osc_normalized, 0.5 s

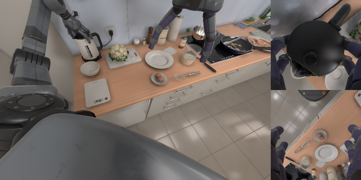R 452 24 416, 0 0 -100, 0 100 0, 151, tips 22 -87 176, 22 87 176, -22 87 176, -22 -87 176. L 653 755 191, 32 3 -95, 11 -99 0, 105, tips 22 61 176, 22 -63 176, -22 -65 177, -22 63 176. Camera 114 30 607, 50 23 -84, 42 -91 0

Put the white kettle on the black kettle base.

[0.002, 0.001, 0.000, 0.000, 0.000, 0.000, -1.00, 0.000, 0.000, 0.000, 0.000, 0.000, 0.000, 0.000, 0.000, 0.000, 0.000, 0.000, 0.000, 0.001, -0.001, 0.070, 0.000, 0.000, 0.000, -0.20, 0.000, 0.000, 0.000, 0.000, 0.000, 0.000, 0.000, 0.000, 0.000, 0.000, 0.000, 0.000]
